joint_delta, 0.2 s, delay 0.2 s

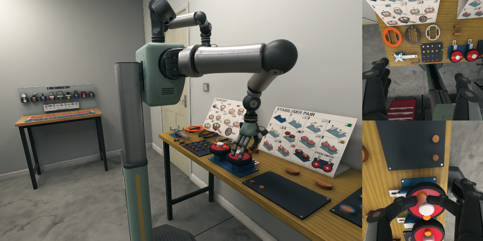R joints 94 60 -115 125 -70 -11 -36, 390 -286 119, 0 0 -100, -99 -16 0, 15, tips 0 -19 129, 23 80 145, 0 14 131, -23 78 145. L joints -19 146 51 110 -82 54 -120, 431 224 529, 0 0 -100, 0 -100 0, 126, tips 0 76 145, 23 -74 147, 0 -74 147, -23 -74 147. Torso joints 871. Base. Camera -208 -980 495, 34 91 -24, 93 -36 -3

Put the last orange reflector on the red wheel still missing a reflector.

R495483505523494495540485t500506497i500500500m500491496r500500500 B500500500
